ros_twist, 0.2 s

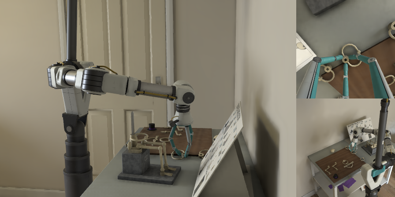R 650 -215 18, -1 17 -99, -56 81 15, 24, tips 0 -18 199, 15 9 200, -17 10 200. Camera 897 -1583 485, -28 95 -16, 96 28 -3

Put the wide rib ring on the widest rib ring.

twist: {linear: {x: 0.000, y: 0.000, z: 0.000}, angular: {x: 0.00, y: 0.00, z: 0.00}}
gripper: {position: 0.022}
thumb: {thumb_x: 0.000, thumb_y: -0.019, thumb_z: 0.000}
index: {index_x: 0.017, index_y: 0.006, index_z: 0.001}
middle: {middle_x: 0.009, middle_y: -0.008, middle_z: 0.001}
